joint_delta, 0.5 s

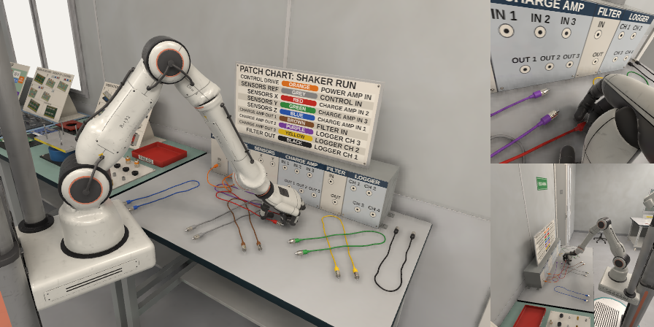R joints 13 31 121 -22 -19 54, 668 -61 -2, 18 31 -93, 89 -45 3, 29, tips 24 32 154, 23 102 156, 9 62 105, -14 57 94, -30 55 84. Torso joints 502. Base. Camera -87 -875 705, 54 74 -41, 82 -58 3

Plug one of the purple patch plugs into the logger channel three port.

R517485526451479530499t498500502i500500500m500500500r500500500l500500500 B500500500
